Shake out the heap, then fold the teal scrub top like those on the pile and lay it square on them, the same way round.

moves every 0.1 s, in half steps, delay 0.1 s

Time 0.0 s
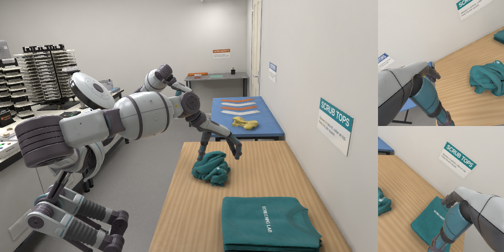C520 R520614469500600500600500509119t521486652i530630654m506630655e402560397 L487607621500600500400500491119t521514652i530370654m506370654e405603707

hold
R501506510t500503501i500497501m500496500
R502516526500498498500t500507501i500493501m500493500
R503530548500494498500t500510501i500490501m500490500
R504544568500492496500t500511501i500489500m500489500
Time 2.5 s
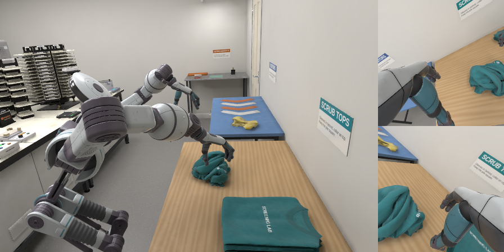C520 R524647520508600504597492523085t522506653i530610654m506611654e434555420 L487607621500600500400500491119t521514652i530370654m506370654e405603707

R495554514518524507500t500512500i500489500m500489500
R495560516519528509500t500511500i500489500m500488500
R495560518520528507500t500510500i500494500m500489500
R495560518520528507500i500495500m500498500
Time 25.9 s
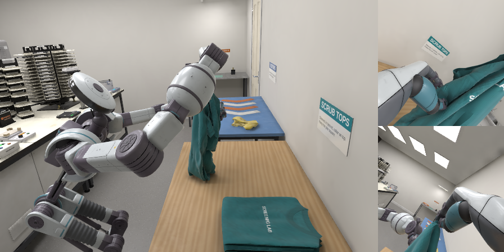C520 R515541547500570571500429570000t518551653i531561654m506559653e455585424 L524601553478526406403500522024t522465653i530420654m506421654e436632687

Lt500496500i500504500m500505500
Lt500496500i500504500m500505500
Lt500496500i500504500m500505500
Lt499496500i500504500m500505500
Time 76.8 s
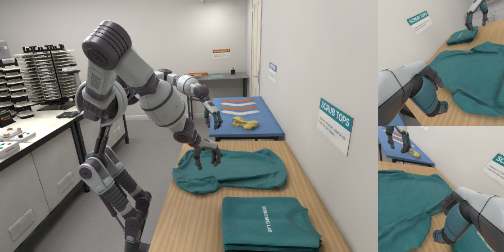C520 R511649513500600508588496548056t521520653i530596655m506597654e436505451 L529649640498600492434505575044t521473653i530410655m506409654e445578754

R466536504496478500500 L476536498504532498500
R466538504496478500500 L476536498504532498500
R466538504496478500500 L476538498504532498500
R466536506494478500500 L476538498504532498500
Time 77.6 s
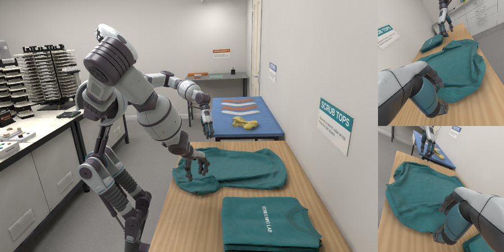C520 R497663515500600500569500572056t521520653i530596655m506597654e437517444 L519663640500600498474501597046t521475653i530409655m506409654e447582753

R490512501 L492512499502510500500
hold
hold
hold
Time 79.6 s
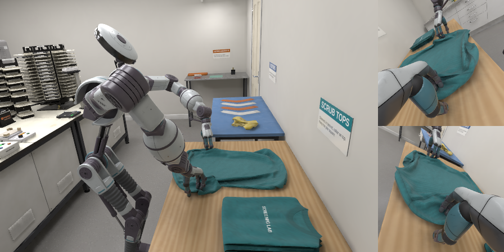C520 R494686517501600500566500575055t521520653i530596655m506596654e448537441 L518686637500600499480501598045t521475653i530410654m506409654e454590748

Rm500501501 Li500498500m500499501
Rt500503500i500497500m500498500 Lt500498500i500502500m500502500
Rt500505500i500495500m500496500 Lt500496500i500504500m500504500
Lm500504500
Rt500504500i500495500m500496500 Lt500496500i500504500m500504500
Rt500503500i500495500m500496500 Lt500497500i500504500m500504500
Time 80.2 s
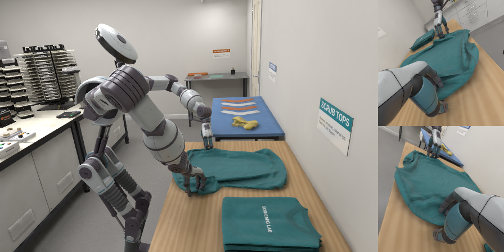C520 R494686517501600500566499575048t521524653i530592655m506593654e447538440 L518686637500600499480501598040t521472653i530412654m506412654e454590748

Rt500503500i500495500m500496501 Lt500497500i500504500m500504500
Rt500503500i500495500m500496501 Lt500497500i500504500m500504500
Rt500503500i500495500m500496500 Lt500497500i500504500m500504500
Rt500504500i500495500m500495500 Lt500497500i500504500
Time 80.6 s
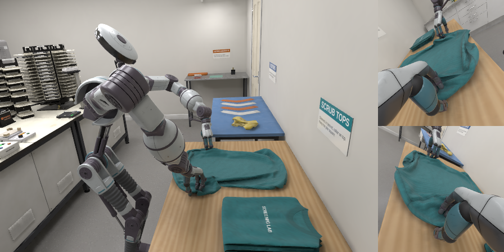C520 R494686517501600500566499575041t522527653i530587655m506588654e447538440 L518686637500600499480501598032t522469653i529416654m506417654e454590748

Ri500495500m500495500 Lt500497500i500504500m500503501
Rt500504500i500495500 Lt500496500i500504500m500503501
Rt500504500i500495500m500496500 Li500504500m500504500
Rt500504500i500495500m500496500 Lt500496500i500505500m500505500
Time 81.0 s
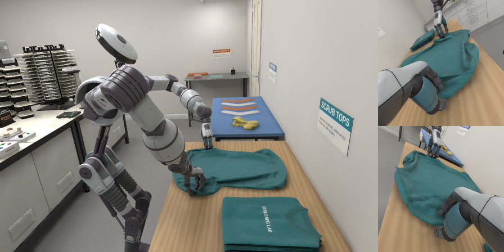C520 R494686517501600500566499575031t522531653i530582655m506583654e447538440 L518686637500600499480501598025t522465653i529420654m506420654e454590748

Rt499504500i500494500m500496500 Lt500496500i500505500m500505500
Rt499504500i500494500m500496501 Li500505500
Rt500504500i500494500m500496501 Lt499496500i500505500m500504500
Rt500504500i500494499m500496500 Lt499496500i500505500m500504500
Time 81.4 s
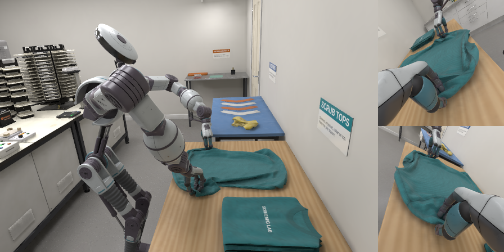C520 R494686517501600500566499575021t521535653i530576655m506578654e448537441 L518686637500600499480501598015t522461653i529425655m506426654e454590748

Rt500504500i500494500m500495500 Li500506500m500504500
Rt500504500i500494500m500495500 Lt500496500i501506500m500504500
Rt500505500i500495500 Lt500496500i501506499m500504500
Rt500505500i500493499m500495500 Lt500496500i500507499m500504500
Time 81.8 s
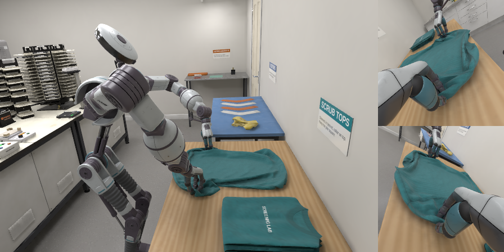C520 R494686517501600500566500575011t521540653i530570655m506572654e448537441 L518686637500600499480501598006t521457653i530431655m506431654e454590748

Rt500505500i500493499m500495500 Lt500495500m500504500
Rt500505500 Lt500495500i500505500m500504501
Rt500505500i500495499m500496500 Lt500494500i500501500m500504501
Rt500506499i500496499m500496500 Lt500498499i500500499m500505500
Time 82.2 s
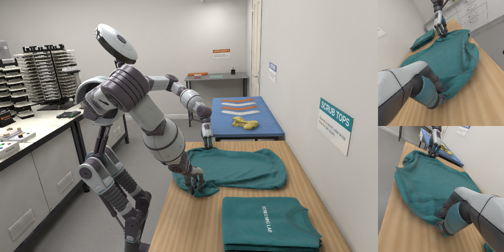C520 R494686517500600500566500575001t522544654i530564655m506567654e448537441 L518686637500600499480501598000t521455654i530435655m506435654e454590748

Rt500502499i500499499m500495500 Lt501484495i499511496m500505497
Rm500495500 Lt503469488i499519492m501509495
Rt501515495i499491496m500497498 Lt505457481i498526487m501512493
Rt503529490i499482493m500495496
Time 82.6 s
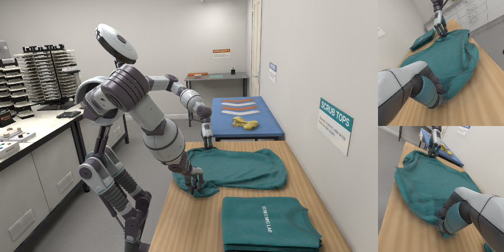C520 R494686517500600500566500575000t521544654i530564655m506563655e448537441 L518686637500600500480500598000t521456654i531438655m506439654e455590748

Rt505540483i498474489m501491494 Li496524488
Ri498475488 Lm501509495
hold
Ri497475488 Li498527487
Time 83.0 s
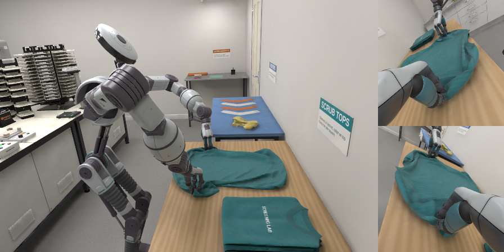C520 R494686517500600500566500575000t521547653i531563655m506562653e448537441 L518686637500600500480500598000t520454654i530436655m506440653e454590748

hold
hold
R500494498500500500500 L500494504498500500500
R502484496502500498500 L497484508496498500500
R502470496506498494500 L497470512492496497500
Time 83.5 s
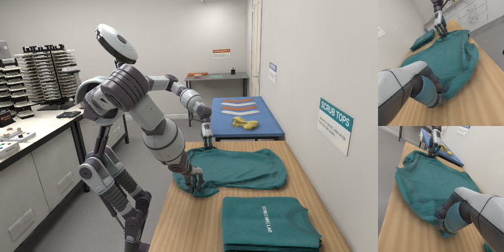C520 R494685516500600500566500575000t521548653i531563655m507562653e447537441 L518685637500600499480501598000t521454654i530436655m506439653e454590748

R500460494508498493500 L495460516490496497500
R499456492508498493500 L493454520490496497500
R501458492508498493500 L490458523488494497500
R503466490511496491500 L490466531486490497500
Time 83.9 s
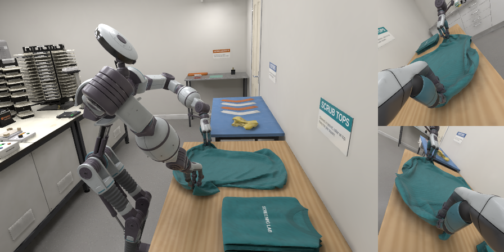C520 R495677515505600505565492576000t521548653i531563655m507562653e436537434 L517677640502600493477508597000t521454654i530436655m506439653e448587752

R503474484515496489500t505537483 L489476539484486497500
R501478480515496489500 L485478543482486495500
R501480480515496489500 L483478541482486495500
R501484484511498491500e414566470 L488482535486488495500
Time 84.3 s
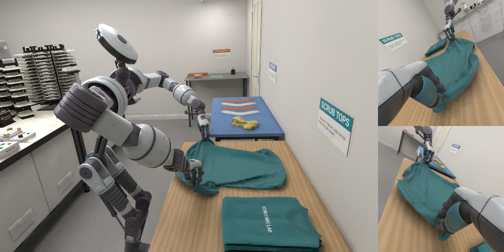C520 R496671513512598515561481577000t521548653i531563655m507562653e417546425 L515671648507598482469520593000t521454654i531436655m506439653e435582757

R503490488508500495500e433558480 L492490528490492497500
R502494494504500496500e461530489 L497496516494496500500
Re486512497
hold
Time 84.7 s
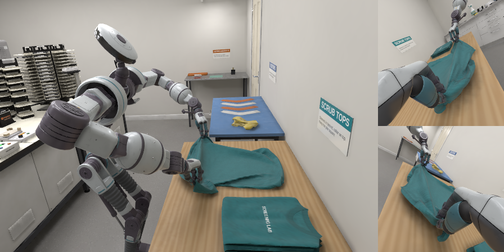C520 R496669511516597520560474576000t521548653i531563655m507562653e403557421 L513669652510597476464526590000t521454654i531436655m506439653e427579760

hold
hold
hold
R500500500 L500500500
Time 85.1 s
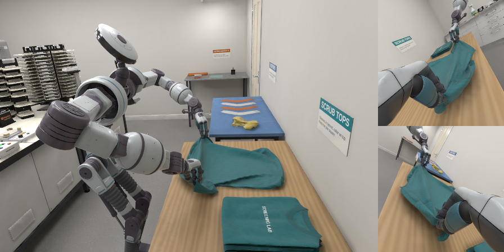C520 R496669511516597520560474576000t521548653i531563655m507562653e403557421 L513669652509597476464526590000t521454654i531436655m506439653e427579760

hold
hold
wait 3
R498504500500498500500 L494504502500502500500
R494510500 L486510501
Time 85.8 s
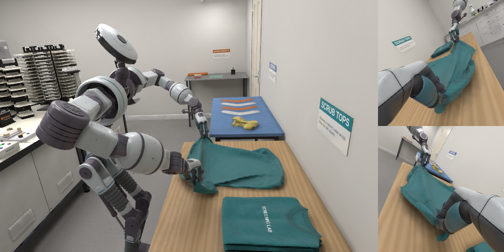C520 R496669511516597520560474576000t521548653i531563655m507562653e403557421 L513669652509597476465526590000t521454654i531436655m506439653e427579760

R492518501500498500500 L478518503500504500500
R490520501500498500500 L472520502500506500500
R488522501500496500500 L468524502500506500500
R488524501 L468524502500506500500
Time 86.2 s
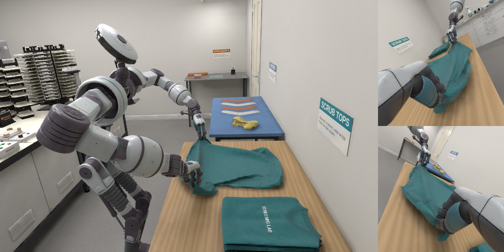C520 R494673511516597520559475577000t521548653i530563655m507562653e403560420 L509673652509597476468526591000t521454654i531436655m506439653e425579760

R488526501500498500500 L472526502500508500500
R490528501500498502500 L476528502502508502500
R492534501496498504500m500490495 L482534501506510502500
R496536502 L486536499508510503500
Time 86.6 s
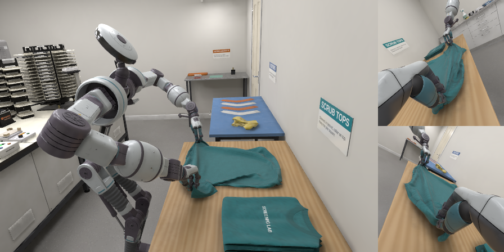C520 R492678511515597520557475578000t521548653i530563655m507562653e403564420 L503678653507597476472525593000t521454654i531436655m506439653e424579761

R498530502496500504500 L490530499506508502500
R496522500496500504500 L492520499504506502500
Ri498474487 L496510500
R498504500
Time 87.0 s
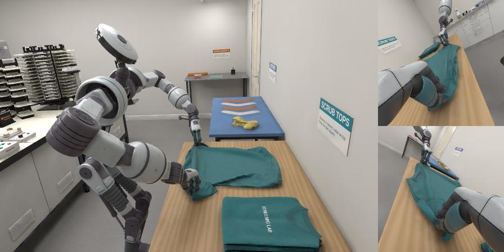C520 R491684511512598517558479579000t521548653i530563655m506562653e409563421 L501684652505598479477521595000t521454654i531436655m506439653e427582760

hold
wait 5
Rt505535484i499475488m501492495 Lt505462483i498526488m501509495
Rt503520491i500489494m501502498 Lt503477490i499511495m500499498
Rt502496499i500512501m500515501 Lt501502497i499490499m500486500
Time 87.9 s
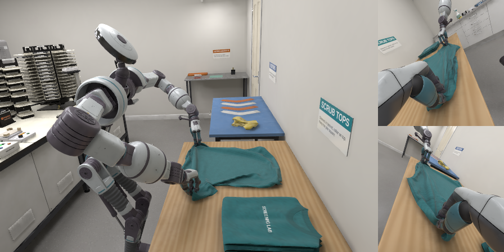C520 R491684511512598516558479579000t520548653i529564655m505562653e410563421 L501684652505598479477521595000t520454654i530436655m507439653e427582760

Rt501482500i500515499m500517501 Lt501516499i500479499m499480501
Rt501479501i499522500m500519501 Lt501520500i499478500m500482501
Ri500517499m500514501 Li500482499m500484501
Rt500494500i500509500m500508501 Lt500506501i500494500m500492501
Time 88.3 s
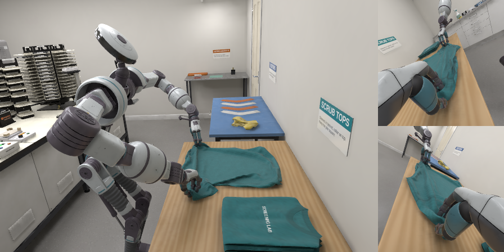C520 R491684511512598516558479579029t521532653i530582655m506581654e410563421 L501684653504598480477521595030t521468653i530416655m506419654e427582760

hold
Ri500499500 Li500502500
Lt500499500
Li500501500
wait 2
R500490500t500497500i500503500m500503500 L500490502t500503500i500497500m500498500
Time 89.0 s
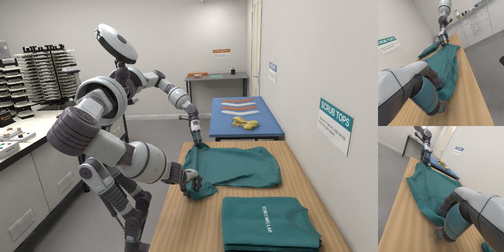C520 R491684511512598516558479579037t522529653i530586654m506587655e410563421 L501684653504598480477521595037t521470653i530414654m506413655e427582760

R500476498t500494500i500507500m500506500 L502476502t500506500i500494500m500494500
R502458496t500494500m500506500 L506460504t500507500i500493500m500494500
R504450496 L508450505
R506444496 L508444505t500502500i500498500
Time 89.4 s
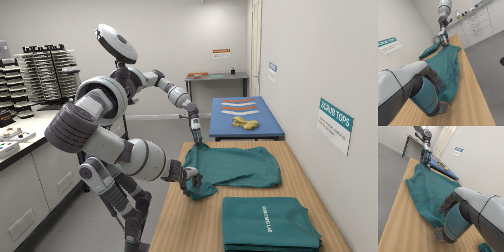C520 R491680511512598517558479579047t522525653i530592654m506592655e408559421 L502680653505598479477521595046t521475653i530409654m506408655e426580760

R510444497t500499500m500501500 L514444505
R532450498500502502500t500495500i500504500m500504499 L538450502502496500500t500503500i500497500m500496500
R560456498498506502500t500494500i500505500m500505499 L566456500502492500500t500505500i500495500m500495500
R580462501498508502500m500504500 L584462497502490500500e543506489
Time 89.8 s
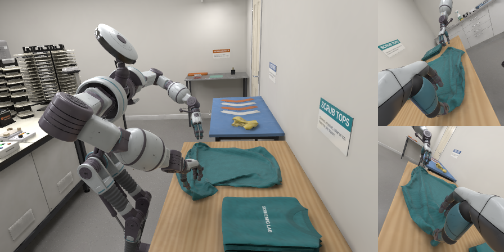C520 R494668510513598517558479579051t521522653i530594654m506594655e407550422 L505668654505598480476521595051t521478653i530406654m506406655e424578761

R584462501498508502500 L592462496500488500500
R582462501500508502500 L594460498502488500500
R580458501500508500500 L590456496502488500500
R580460501498508500500 L586460496502488500500
